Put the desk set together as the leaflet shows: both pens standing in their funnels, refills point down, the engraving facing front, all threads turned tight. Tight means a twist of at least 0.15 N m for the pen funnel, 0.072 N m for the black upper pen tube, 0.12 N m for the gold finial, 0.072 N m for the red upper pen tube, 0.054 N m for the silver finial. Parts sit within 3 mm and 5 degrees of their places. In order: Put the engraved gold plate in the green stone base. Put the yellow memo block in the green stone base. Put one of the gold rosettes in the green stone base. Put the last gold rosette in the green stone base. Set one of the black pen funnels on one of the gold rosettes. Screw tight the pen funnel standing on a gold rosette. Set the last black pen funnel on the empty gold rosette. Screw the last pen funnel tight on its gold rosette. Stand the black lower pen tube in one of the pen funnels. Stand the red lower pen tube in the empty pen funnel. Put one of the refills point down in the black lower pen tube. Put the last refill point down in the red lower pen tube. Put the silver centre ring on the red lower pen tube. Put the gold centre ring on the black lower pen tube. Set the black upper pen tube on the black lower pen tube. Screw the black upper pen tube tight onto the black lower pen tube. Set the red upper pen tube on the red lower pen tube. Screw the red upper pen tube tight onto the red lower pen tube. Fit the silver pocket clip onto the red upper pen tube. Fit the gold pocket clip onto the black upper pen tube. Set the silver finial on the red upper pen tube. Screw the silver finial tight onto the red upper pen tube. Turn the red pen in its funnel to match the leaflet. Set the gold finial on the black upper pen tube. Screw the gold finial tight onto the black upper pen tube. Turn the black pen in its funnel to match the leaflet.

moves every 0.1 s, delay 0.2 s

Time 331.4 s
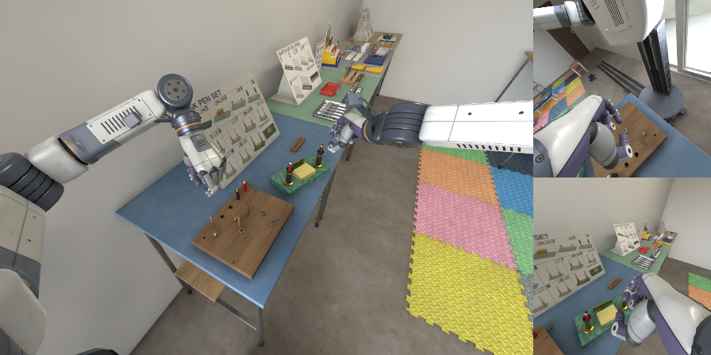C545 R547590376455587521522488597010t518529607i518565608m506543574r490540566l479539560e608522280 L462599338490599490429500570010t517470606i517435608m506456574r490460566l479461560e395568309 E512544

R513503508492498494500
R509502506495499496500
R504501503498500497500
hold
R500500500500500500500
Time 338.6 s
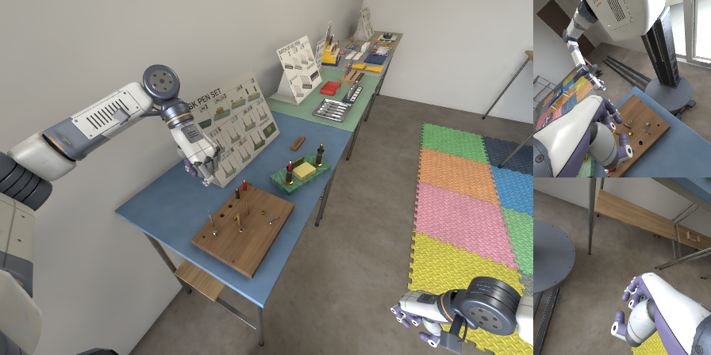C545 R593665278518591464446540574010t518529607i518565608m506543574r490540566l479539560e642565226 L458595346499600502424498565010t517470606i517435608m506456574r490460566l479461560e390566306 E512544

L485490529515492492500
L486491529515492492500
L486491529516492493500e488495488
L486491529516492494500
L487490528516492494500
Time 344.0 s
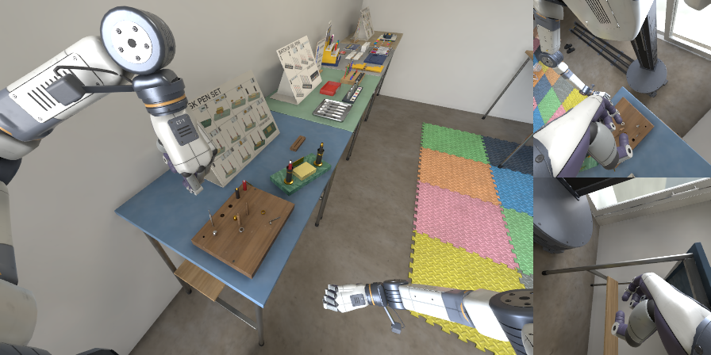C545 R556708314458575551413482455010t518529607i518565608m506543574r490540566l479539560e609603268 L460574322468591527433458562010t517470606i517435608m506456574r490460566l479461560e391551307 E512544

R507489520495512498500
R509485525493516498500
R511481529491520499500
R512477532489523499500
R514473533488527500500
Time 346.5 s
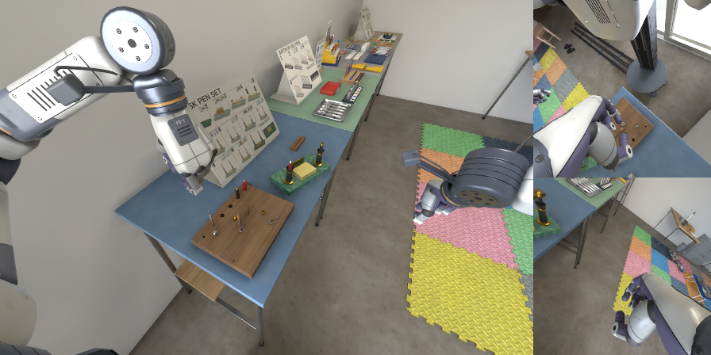C545 R594605324491600496568509573010t518529607i518565608m506543574r490540566l479539560e637541247 L460574322468591527433458562010t517470606i517435608m506456574r490460566l479461560e390551307 E512544

R510475474500515495500
R508479477500513495500
R507483482500511496500
R506486486500508497500
R504490489500506498500
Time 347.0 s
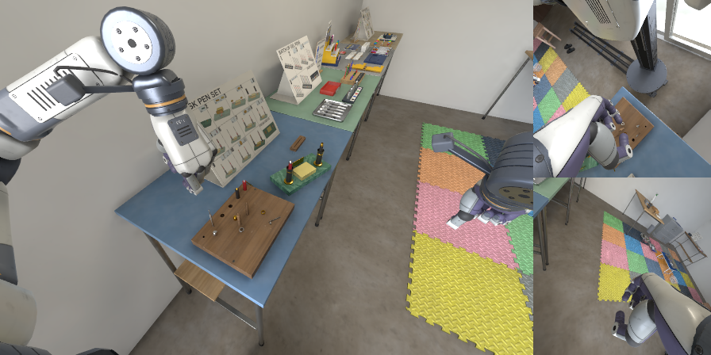C545 R599592311498600500585502552010t518529607i518565608m506543574r490540566l479539560e638538240 L460574322468591527433458562010t517470606i517435608m506456574r490460566l479461560e390551307 E512544

R503494493500504499500
hold
hold
hold
hold
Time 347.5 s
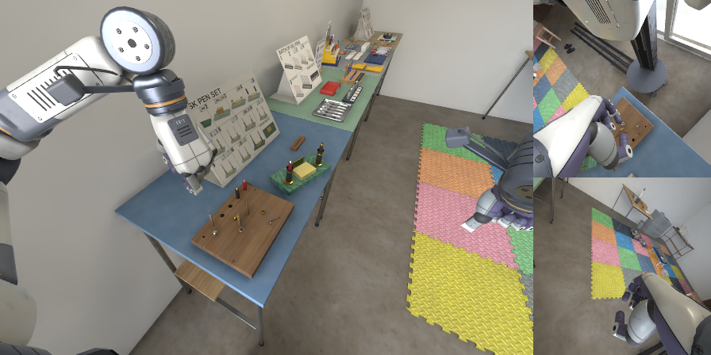C545 R600589307500600500588500547010t518529607i518565608m506543574r490540566l479539560e639538238 L460574322468591527433458562010t517470606i517435608m506456574r490460566l479461560e390551306 E512544

L507500498499496499500
L515500497499492498500
R500500500 L522499496498488497500
L527499496498485497500
L530499495498484496500
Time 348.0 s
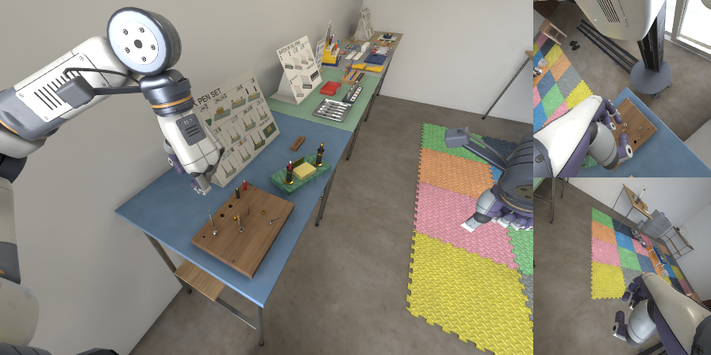C545 R600589307500600500588500547010t518529607i518565608m506543574r490540566l479539560e639538238 L466574320468592522426461555010t517470606i517435608m506456574r490460566l479461560e393551309 E512544

L531499494498483495500
L531499493498482495500
L532499493498482495500
L532499494499482495500
L532499494499482495500e512492507
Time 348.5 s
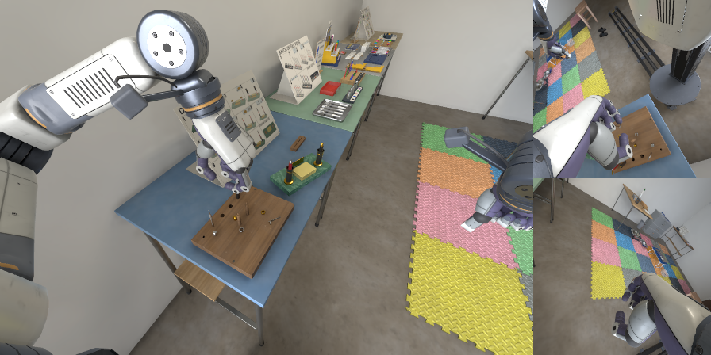C545 R600589307500600500588500547010t518529607i518565608m506543574r490540566l479539560e639538238 L483573317470595508409469529010t517470606i517435608m506456574r490460566l479461560e401550315 E512544

L531500494499482495500e511491506
L531499493500482494500e515494507
L531499493501482494500
L532499493501482494500
L531500493501482495500
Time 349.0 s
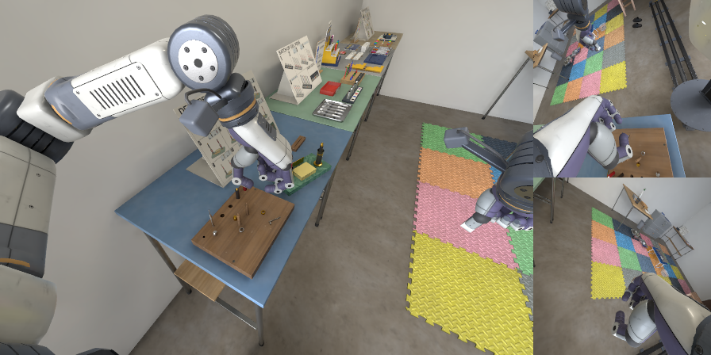C545 R600589307500600500588500547010t518529607i518565608m506543574r490540566l479539560e639538238 L500573313479598499402479497010t517470606i517435608m506456574r490460566l479461560e410546319 E512544

L531500493501482495500
L532499493501482495500
L531499493502482495500
L531499492502482495500
L531499492503482495500
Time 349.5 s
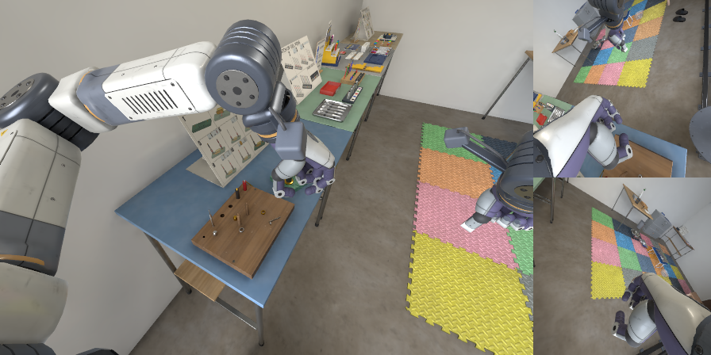C545 R600589307500600500588500547010t518529607i518565608m506543574r490540566l479539560e638538238 L518573309488599495408487464010t517470606i517435608m506456574r490460566l479461560e422541323 E512544

L532499492503482495500e533482503
L530499493503483495500
L527500494503485496500
L522500494502487497500
L516499496502490498500
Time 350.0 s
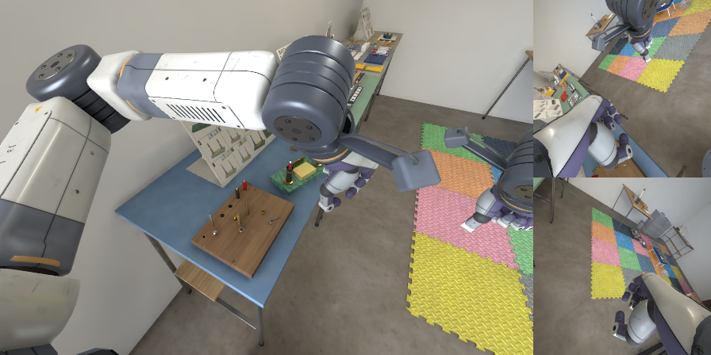C545 R600589307500600500588500547010t518529607i518565608m506543574r490540566l479539560e638538238 L534572306498600498423497437010t517470606i517435608m506456574r490460566l479461560e440533325 E512544

L511500497502494499500
L506500498501497499500
hold
hold
hold
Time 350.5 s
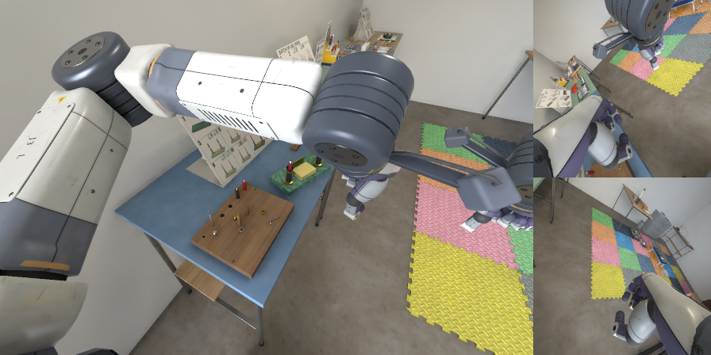C545 R600589307500600500588500547010t518529607i518565608m506543574r490540566l479539560e638538238 L540572304500600500430500429010t517470606i517435608m506456574r490460566l479461560e447530324 E512544

B500500501
B500500505
B500500511
B500500518
B500500524
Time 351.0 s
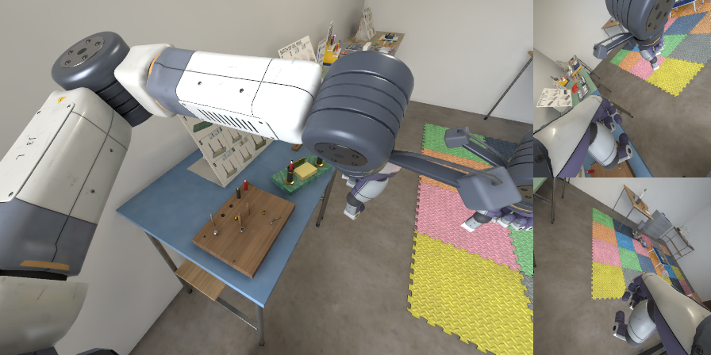C545 R600589307500600500588500547010t518529607i518565608m506543574r490540566l479539560e638538238 L540572304500600500430500429010t517470606i517435608m506456574r490460566l479461560e447530324 E512544

B500500530
B500500536
B500500542
B500500547
B500500552
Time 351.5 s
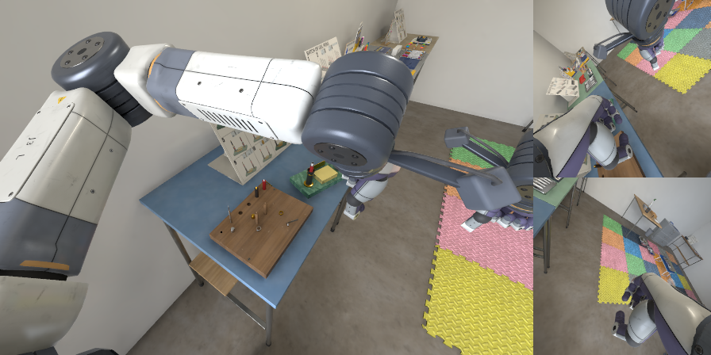C545 R600589307500600500588500547010t518529607i518565608m506543574r490540566l479539560e639538236 L540572304500600500430500429010t517470606i517435608m506456574r490460566l479461560e449530325 E512544

B500500557
B500500562
B500500565
B500500569
B500500573
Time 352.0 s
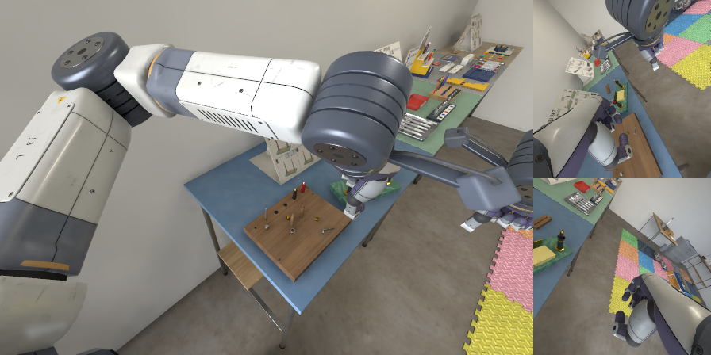C545 R600589307500600500588500547010t518529607i518565608m506543574r490540566l479539560e638538238 L540572304500600500430500429010t517470606i517435608m506456574r490460566l479461560e447530324 E512544

B500500575
B500500579
B500500581
B500500583
B500500584
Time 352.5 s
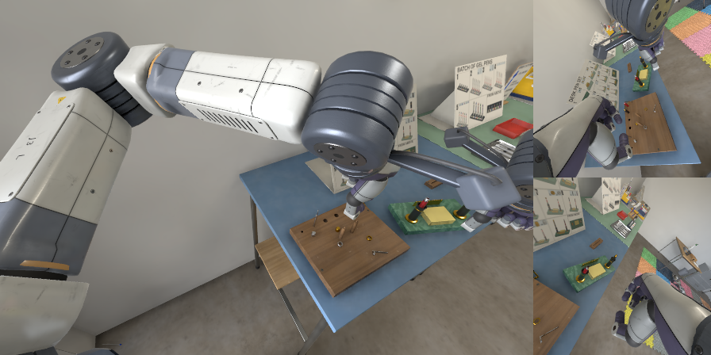C545 R600589307500600500588501547010t518529607i518565608m506543574r490540566l479539560e638538238 L540572304500600500430500429010t517470606i517435608m506456574r490460566l479461560e447530324 E512544

L500500500 B500500586
B500500586
B500500585
B500500585
B500500585
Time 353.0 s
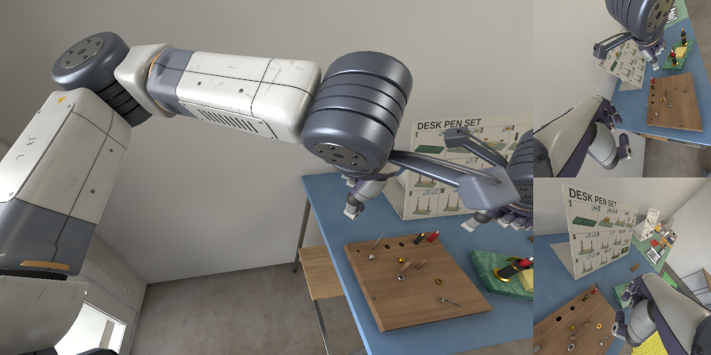C545 R600589307500600499588501547010t518529607i518565608m506543574r490540566l479539560e638538238 L540572304500600500430500429010t517470606i517435608m506456574r490460566l479461560e447530324 E512544

B500500583
B500500581
B500500579
B500500576
B500500573
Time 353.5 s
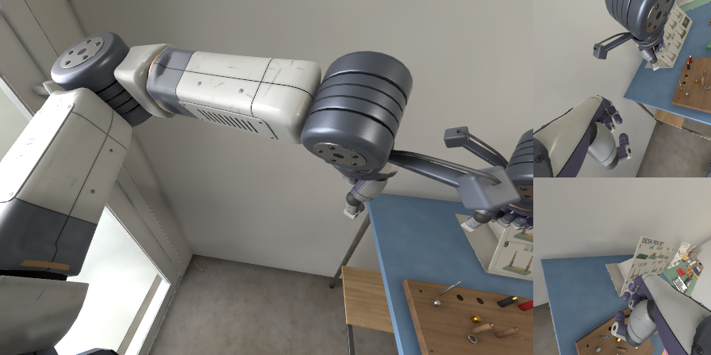C545 R600589307500600500588501547010t518529607i518565608m506543574r490540566l479539560e638538238 L540572304500600500430500429010t517470606i517435608m506456574r490460566l479461560e447530324 E512544

B500500570
B500500566
B500500562
B500500557
B500500553
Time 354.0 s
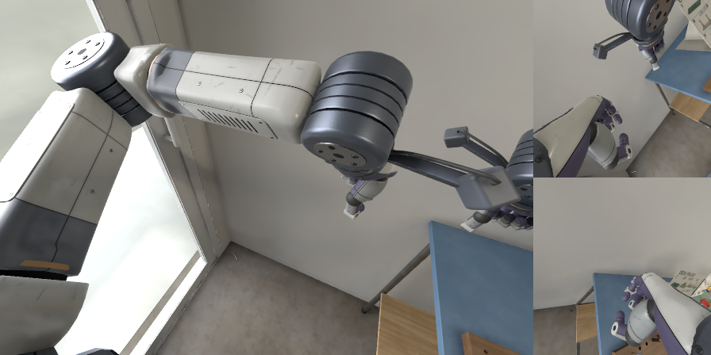C545 R600589307500600500588500547010t518529607i518565608m506543574r490540566l479539560e638538238 L540572304500600500430500429010t517470606i517435608m506456574r490460566l479461560e447530324 E512544

B500500548
B500500542
B500500536
B500500531
B500500525
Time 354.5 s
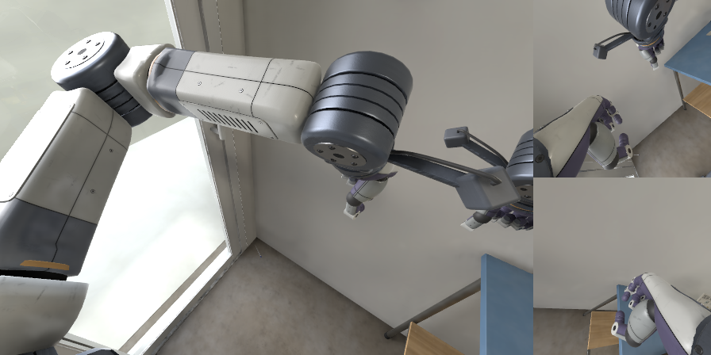C545 R600589307500600500588500547010t518529607i518565608m506543574r490540566l479539560e639538236 L540572304500600500430500429010t517470606i517435608m506456574r490460566l479461560e449530325 E512544

B500500519
B500500513
hold
hold
hold
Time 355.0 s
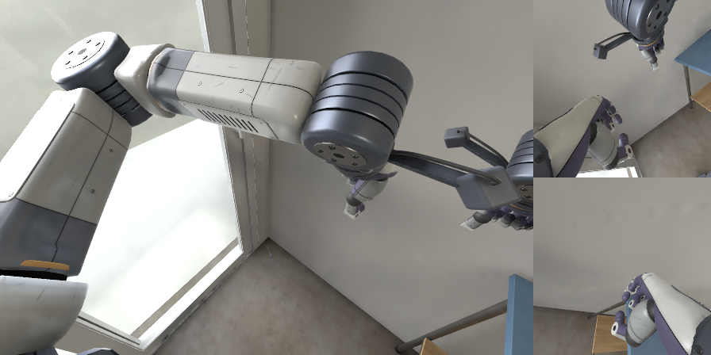C545 R600589307500600500588500547010t518529607i518565608m506543574r490540566l479539560e639538238 L540572304500600500430500429010t517470606i517435608m506456574r490460566l479461560e448530324 E512544

hold
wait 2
B500500503
B500500510
B500500520
B500500530
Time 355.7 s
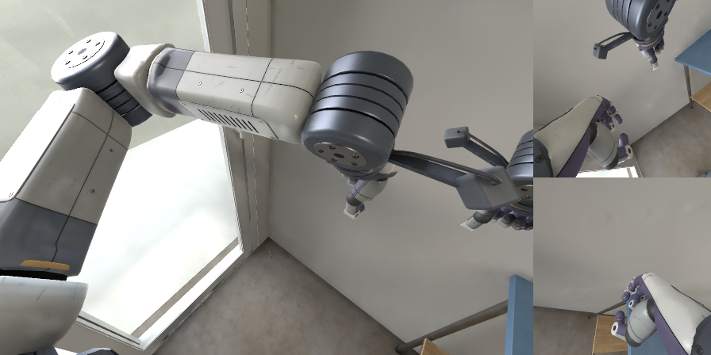C545 R600589307500600500588500547010t518529607i518565608m506543574r490540566l479539560e638538239 L540572305500600500430500429010t517470606i517435608m506456574r490460566l479461560e447530324 E512544

B500500539
B500500548
B500500556
B500500562
B500500569
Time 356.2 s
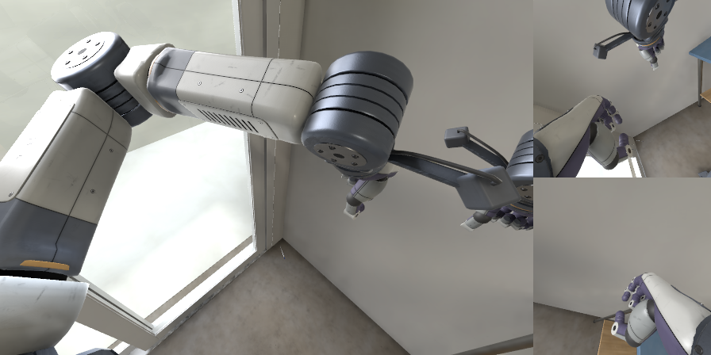C545 R600589307500600500588500547010t518529607i518565608m506543574r490540566l479539560e638538241 L540572305500600500430500429010t517470606i517435608m506456574r490460566l479461560e445530323 E512544

B500500574
B500500578
B500500579
B500500581
B500500581
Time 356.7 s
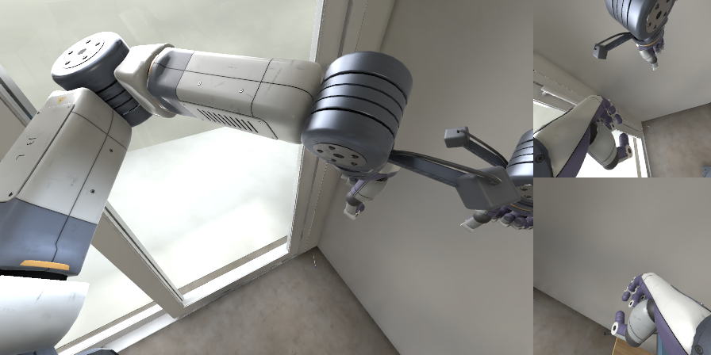C545 R600589307500600500588500547010t518529607i518565608m506543574r490540566l479539560e638538238 L540572304500600500430500429010t517470606i517435608m506456574r490460566l479461560e447530324 E512544

B500500579
B500500575
B500500572
B500500568
B500500562
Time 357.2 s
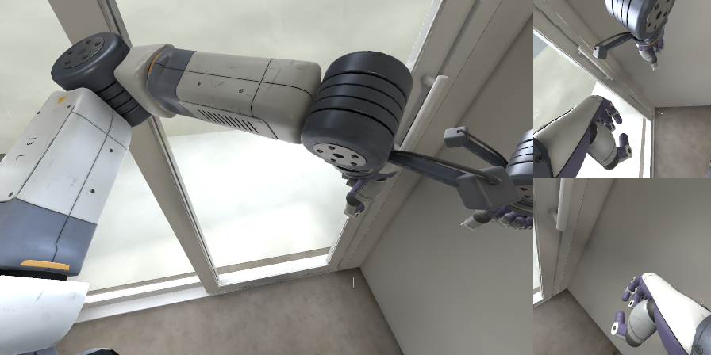C545 R600589307500600499588500547010t518529607i518565608m506543574r490540566l479539560e638538242 L540572304500600500430500429010t517470606i517435608m506456574r490460566l479461560e444530323 E512544

B500500554
B500500546
B500500538
B500500528
B500500518
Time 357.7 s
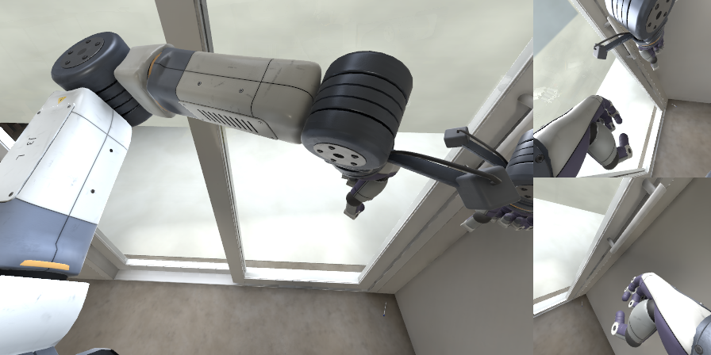C545 R600589307500600500588500547010t518529607i518565608m506543574r490540566l479539560e639538238 L540572304500600500430500429010t517470606i517435608m506456574r490460566l479461560e447530324 E512544

B500500508
hold
hold
hold
R500502500 L500502500
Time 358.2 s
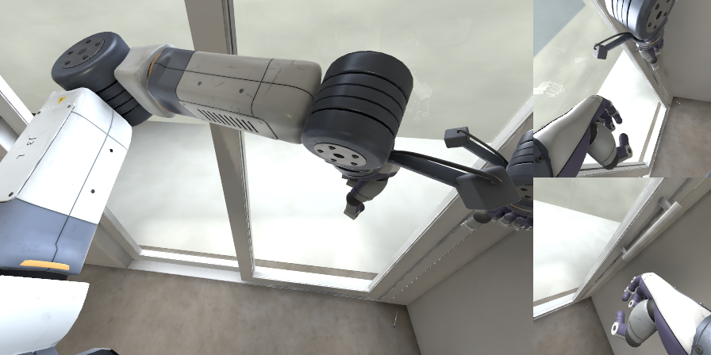C545 R600589307500600500588500547010t518529607i518565608m506543574r490540566l479539560e638538238 L540572305500600500430500429010t517470606i517435608m506456574r490460566l479461560e447530324 E512544

R500506500e500506500 L500506500e500506500
R500510500e500510500 L500510500e500510500
R500512500e500513500 L500512500e499513500
R500514501e500515500 L500514500e499515500
R500518500e500518500 L500518500e500519500
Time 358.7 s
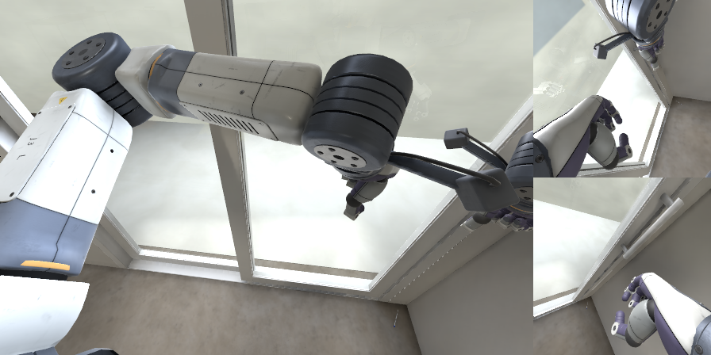C545 R600589307500600500588500547010t518529607i518565608m506543574r490540566l479539560e639538238 L540573304500600500430500429010t517470606i517435608m506456574r490460566l479461560e447531324 E512544

R500521500e500520500 L500521500e500521500
R500524500e500522501 L500524500e500523500
R500527500e500524501 L500527500e500524501
R500525500e500523501 L500525500e500523501
R500521500e500520500 L500521500e500521500
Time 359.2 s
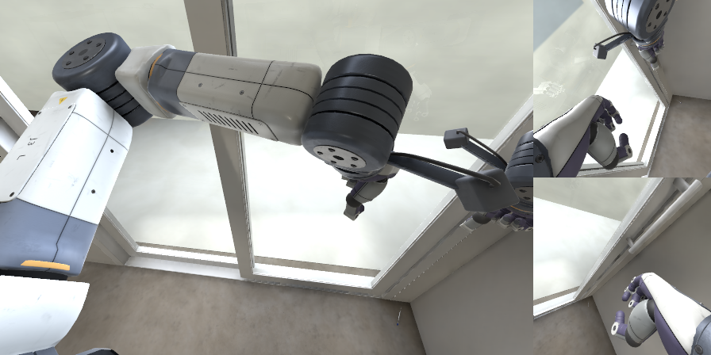C545 R600590307500600500588500547010t518529607i518565608m506543574r490540566l479539560e639539238 L540573304500600500430500429010t517470606i517435608m506456574r490460566l479461560e447532324 E512544

R500520500e500521500 L500521500e500521500
R500519500e500520500 L500519500e500520500
R500520500e500520500 L500519500e500519500
R500519500e500519500 L500519500e500519500
R500518500e500519500 L500519500e500519500
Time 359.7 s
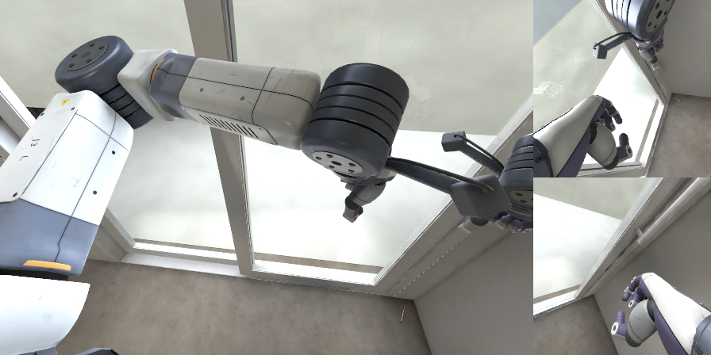C545 R600591307500600500588500547010t518529607i518565608m506543574r490540566l479539560e639540238 L540574304500600500430500429010t517470606i517435608m506456574r490460566l479461560e447532325 E512544

R500518500e500518500 L500518500e500519500
R500519500e500519500 L500518500e500519500
R500519500e500519500 L500518500e500519500
R500519500e500519500 L500519500e500519500
R500519500e500519500 L500520500e500519500
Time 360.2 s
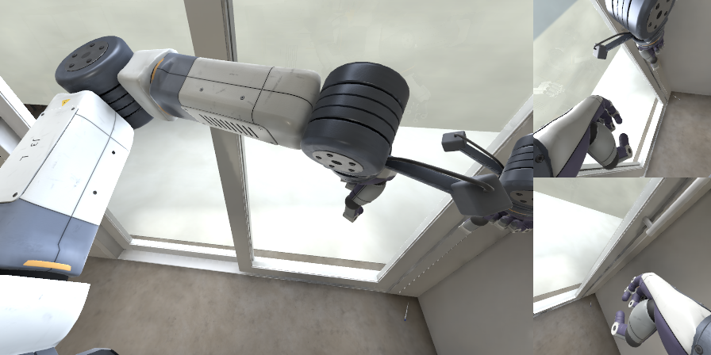C545 R600591307500600500588500547010t518529607i518565608m506543574r490540566l479539560e639540238 L540574304500600500430500429010t517470606i517435608m506456574r490460566l479461560e447533325 E512544

R500519500e500519500 L500520500e500519500
R500520500e500519500 L500519500e500519500
R500520500e500520500 L500520500e500519500
R500518500e500519500 L500518500e500519500
R500518500e500518500 L500518500e500518500
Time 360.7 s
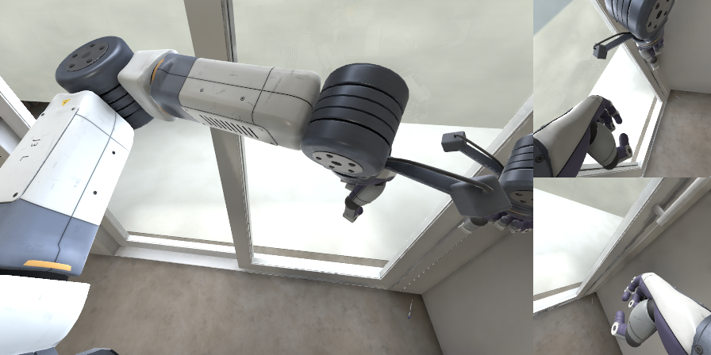C545 R600591307500600500588500547010t518529607i518565608m506543574r490540566l479539560e639540239 L540574304500600500430500429010t517470606i517435608m506456574r490460566l479461560e447533325 E512544

R500517500e500518500 L500517500e500518500
R500518500e500518500 L500518500e500518500
R500519500e500518500 L500519500e500519500
R500520500e500519500 L500520500e500519500
R500518500e500519500 L500518500e499518500
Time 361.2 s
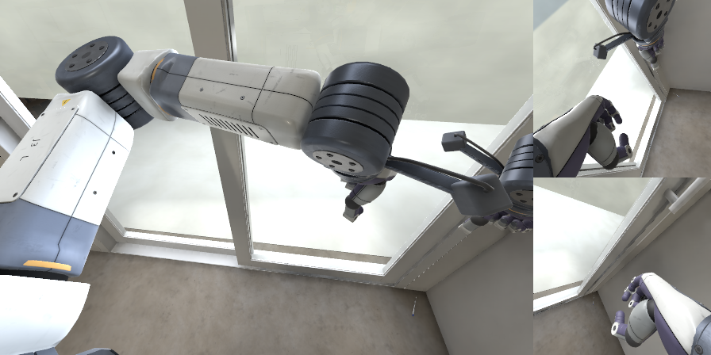C545 R600591307500600500588500547010t518529607i518565608m506543574r490540566l479539560e639540239 L540574305500600500430500429010t517470606i517435608m506456574r490460566l479461560e448533325 E512544

R500517500e500518500 L500517500e499518500
R500518500e500519500 L500518500e500519500
R500519500e500519500 L500519500e500519500
R500520500e500519500 L500520500e500519500
R500520500e500519500 L500520500e500519500
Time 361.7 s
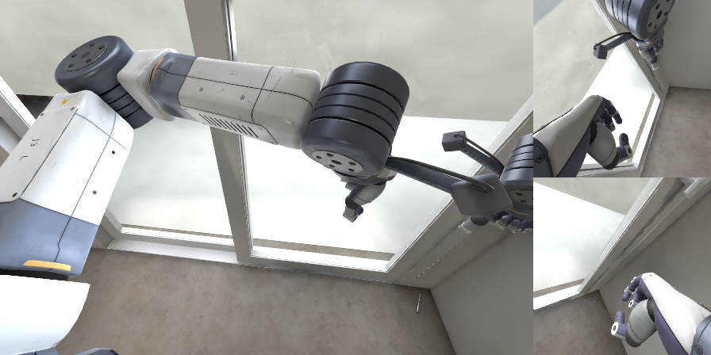C545 R600591307500600500588500547010t518529607i518565608m506543574r490540566l479539560e639540239 L540574305500600500430500429010t517470606i517435608m506456574r490460566l479461560e447532325 E512544

R500519500e500519500 L500519500e500519500
R500518500e500519500 L500518500e500519500
R500519500e500519500 L500519500e500520500
R500519500e500519500 L500519500e500519500
R500519500e500519500 L500519500e500519500
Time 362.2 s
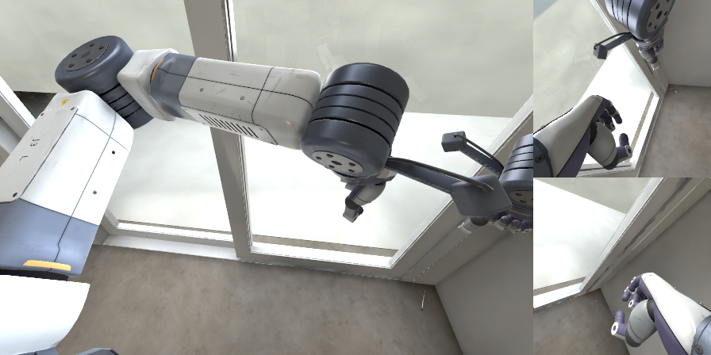C545 R600591307500600500588500547010t518529607i518565608m506543574r490540566l479539560e639540238 L540574304500600500430500429010t517470606i517435608m506456574r490460566l479461560e447533325 E512544

R500519500e500520500 L500519500e500519500
R500519500e500519500 L500519500e500519500
R500519500e500519500 L500519500e500519500
R500519500e500519500 L500519500e500519500
R500519500e500519500 L500520500e500519500
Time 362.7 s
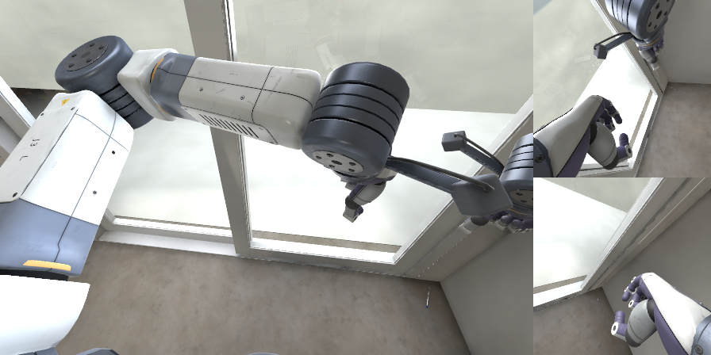C545 R600591307500600500588500547010t518529607i518565608m506543574r490540566l479539560e639540238 L540574304500600500430500429010t517470606i517435608m506456574r490460566l479461560e447532325 E512544

R500518500e500518500 L500518500e500518500
R500517500e500518500 L500516500e500517500
R500514500e500516500 L500513500e499516499
R500510500e499513499 L500510500e499513499
R500506500e500509499 L500507500
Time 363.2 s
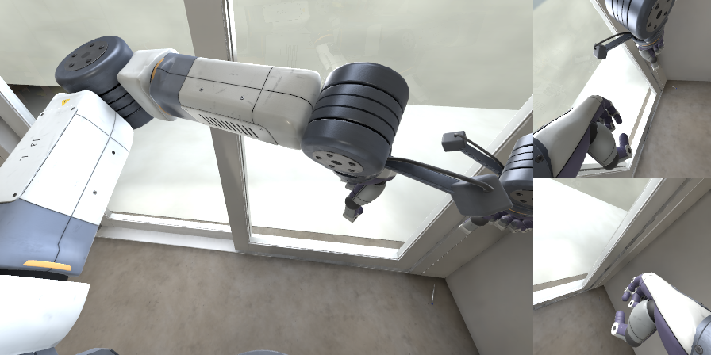C545 R600591307500600500588500547010t518529607i518565608m506543574r490540566l479539560e639539238 L540574304500600500430500429010t517470606i517435608m506456574r490460566l479461560e447532324 E512544

R500503500
hold
hold
hold
L500501500
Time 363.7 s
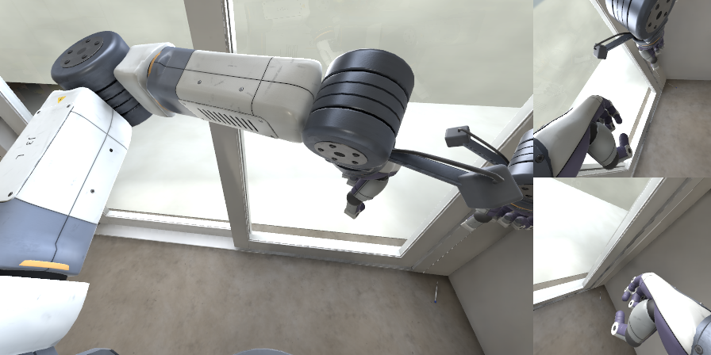C545 R600589307500600500588500547010t518529607i518565608m506543574r490540566l479539560e638538238 L540572305500600500430500429010t517470606i517435608m506456574r490460566l479461560e447530324 E512544

hold
R500502500 L500502500
R500507500e500506500 L500506500e500506500
R500512500e500513500 L500512500e500512500
R500517500e500518500 L500517500e500518500
R500521500e500520500 L500521500e500521500
R500525500e500522501 L500526500e500524501
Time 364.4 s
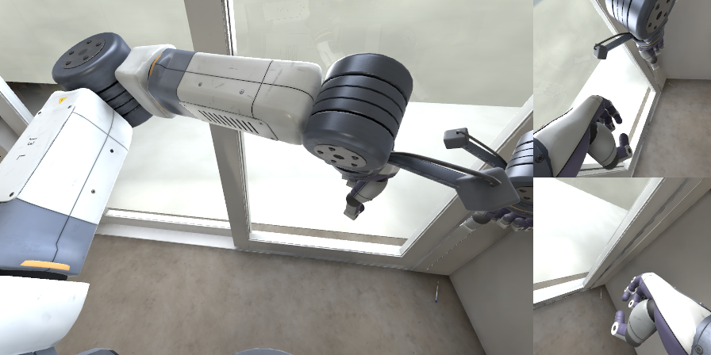C545 R600589307500600500588500547010t518529607i518565608m506543574r490540566l479539560e639539238 L540573304500600500430500429010t517470606i517435608m506456574r490460566l479461560e447532324 E512544

R500525500e500522501 L500526500e500523501
R500522500e500520500 L500522500e500520500
R500520500e500520500 L500520500e500520500
R500519500e500520500 L500519500e500520500
R500520500e500520500 L500520500e500520500
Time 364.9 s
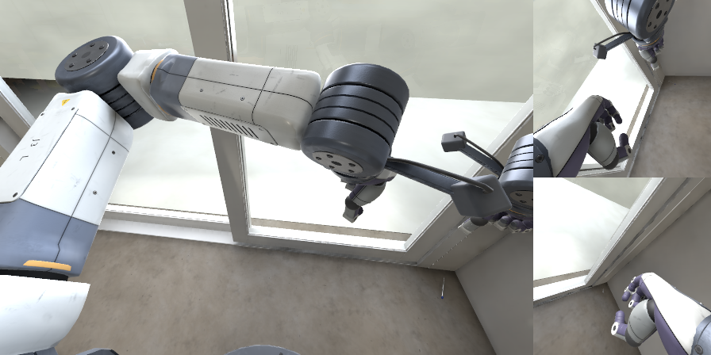C545 R600591307500600500588500547010t518529607i518565608m506543574r490540566l479539560e639538238 L540574304500600500430500429010t517470606i517435608m506456574r490460566l479461560e447531325 E512544

R500519500e500520500 L500519500e500519500
R500519500e500519500 L500518500e500519500
R500518500e500519500 L500518500e500519500
R500520500e500519500 L500520500e500520500
R500520500e500520500 L500520500e500520500
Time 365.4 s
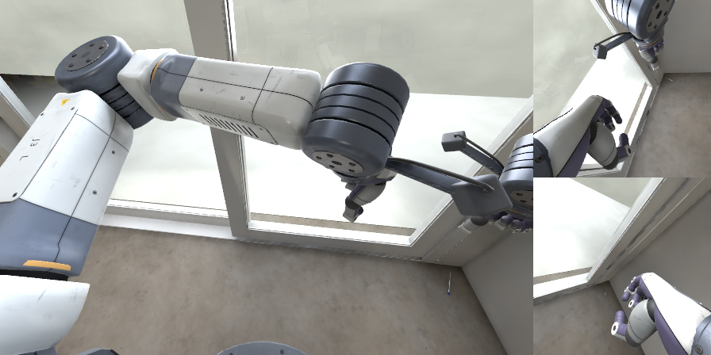C545 R600591307500600500588500547010t518529607i518565608m506543574r490540566l479539560e639540238 L540574304500600500430500429010t517470606i517435608m506456574r490460566l479461560e447532325 E512544

R500520500e500520500 L500520500e500520500
R500520500e500520500 L500520500e500520500
R500520500e500520500 L500520500e500520500
R500519500e500520500 L500519500e499519500
R500519500e500520500 L500519500e499519500
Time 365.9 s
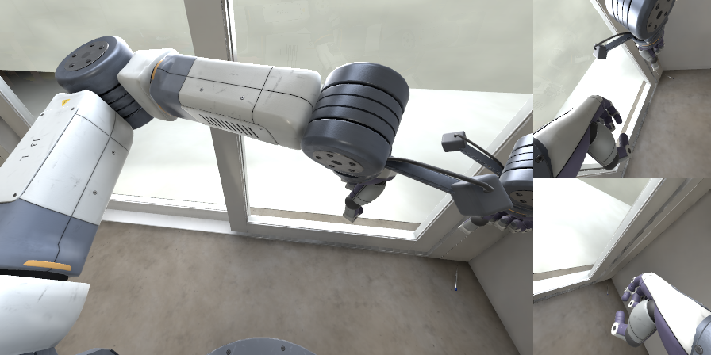C545 R600591307500600500588500547010t518529607i518565608m506543574r490540566l479539560e639540238 L540574304500600500430500429010t517470606i517435608m506456574r490460566l479461560e447533325 E512544

R500520500e500520500 L500520500e500520500
R500521500e500520500 L500521500e500521500
R500519500e500520500 L500519500e500520500
R500515500e500518500 L500515500e499517499
R500509500e500513500 L500509500e499512499
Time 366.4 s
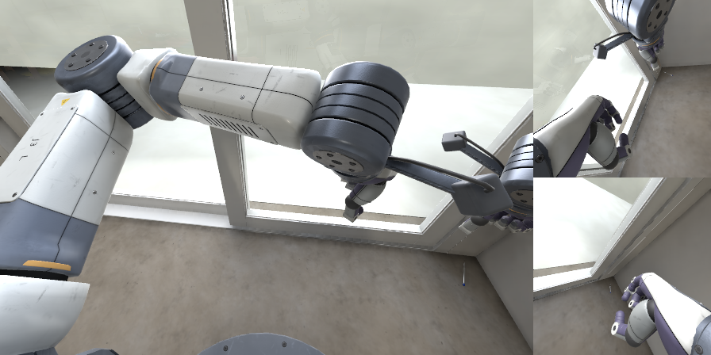C545 R600591307500600500588500547010t518529607i518565608m506543574r490540566l479539560e639540238 L540574304500600500430500429010t517470606i517435608m506456574r490460566l479461560e447532325 E512544

hold
R500501500
hold
hold
hold
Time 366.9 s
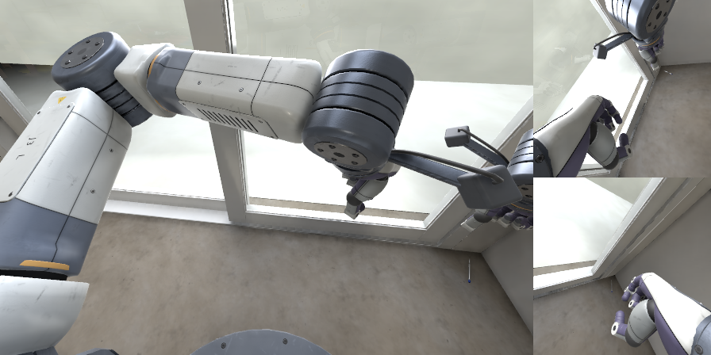C545 R600589307500600500588500547010t518529607i518565608m506543574r490540566l479539560e639538238 L540572305500600500430500429010t517470606i517435608m506456574r490460566l479461560e447530324 E512544

L500501500 E498499
E484498
E456497
E422495
E390493
E369492
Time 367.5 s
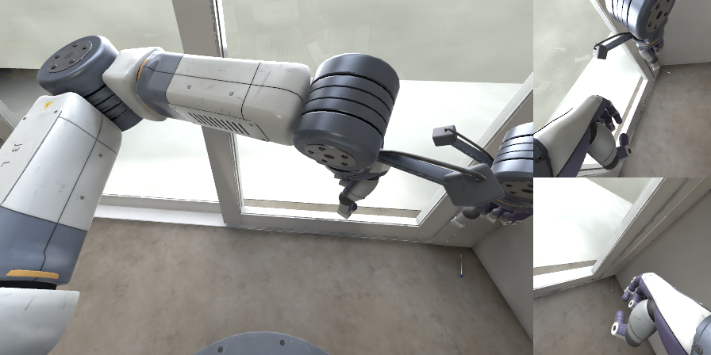C544 R592589317500600500583500555010t518529607i518565608m506543574r490540566l479539560e637538252 L532573308500600500437500422010t517470606i517435608m506456574r490460566l479461560e438531318 E506543

E360492
E367492
E388493
E419495
hold
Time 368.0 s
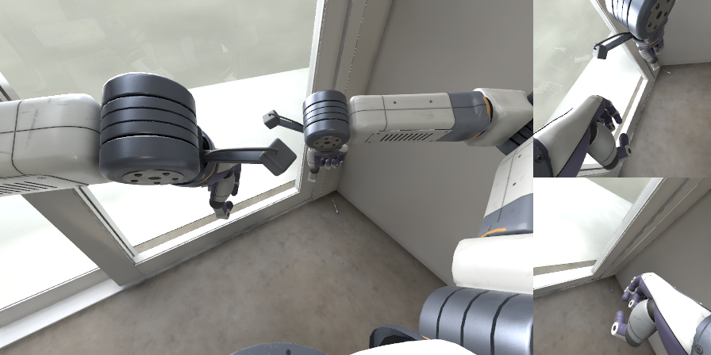C542 R514590353500600500529500596010t518529607i518565608m506543574r490540566l479539560e590539332 L473574308500600500501500400010t517470606i517435608m506456574r490460566l479461560e394532257 E467541

hold
hold
hold
hold
hold
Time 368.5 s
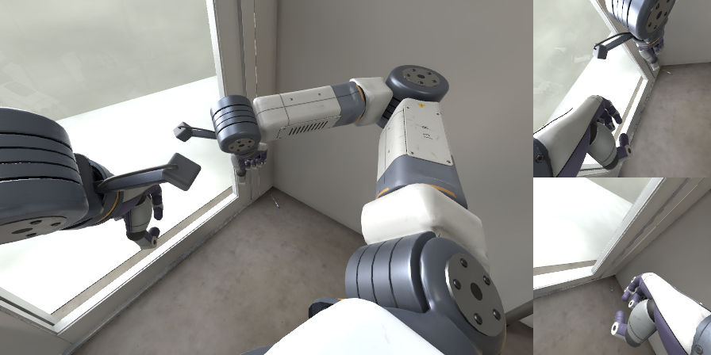C541 R486591353500600500508500600010t518529607i518565608m506543574r490540566l479539560e565540348 L456574301500600500522500403010t517470606i517435608m506456574r490460566l479461560e390532233 E454540

hold
R504509507500502501500t500501499i500498499
R508519515500505502500t500505498i500496498m500500498r500500498l500500498
R512528521500507502500t500502499i500498499m500500499r500500499l500500499
R515533525501508503500t501505498i501495498m500500498r500500498l501500498
R517538529501510504500t500498501i500501501m500500501r500500501l501500501
